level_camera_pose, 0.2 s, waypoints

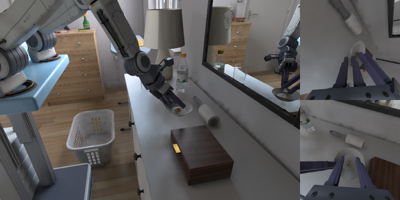R 99 351 639, 59 75 31, 46 0 -89, 36. L 61 373 677, 55 66 -52, 48 -75 -45, 11. Camera 466, -2 47 88, 100 3 0
R525588410559575531546500411036 L515593419555566448548425455011

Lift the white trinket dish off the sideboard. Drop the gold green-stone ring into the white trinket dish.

R503575398559574531547500411036 L515609419555566448547424455000
